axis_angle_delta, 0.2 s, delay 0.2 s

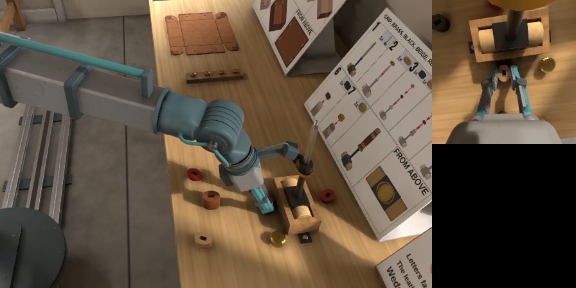R 768 -303 21, 42 -4 -91, -10 -100 0, 25. Camera 570 -795 703, 13 69 -71, 99 -17 2

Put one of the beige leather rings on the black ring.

position: -0.2 0.1 3.7; gripper: 1.9
